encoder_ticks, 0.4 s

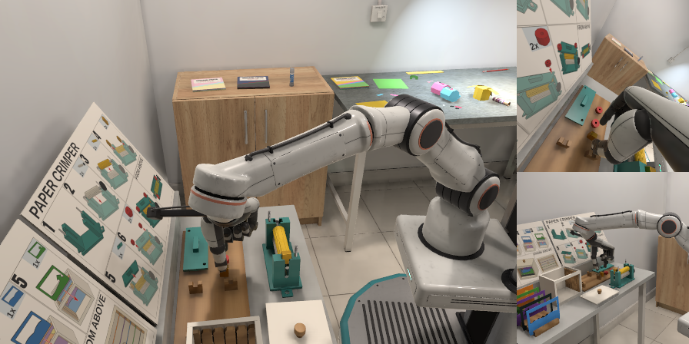R joints -35 42 55 -77 127 73, 650 260 75, 0 0 -100, 9 -100 0, 20, tips 21 38 177, 21 96 179, 9 62 105, -14 57 93, -30 56 84. Torso joints 302. Base. Camera 511 891 678, 8 -85 -53, -100 -9 -1
1650,2529,2670,1170,3493,2881,20,21,38,177,21,96,179,9,62,105,-14,57,93,-30,56,84,302,0,0,2048

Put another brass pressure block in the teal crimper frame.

1649,2524,2682,1178,3479,2896,11,21,43,177,21,88,179,9,62,106,-14,58,93,-30,55,84,302,0,0,2048
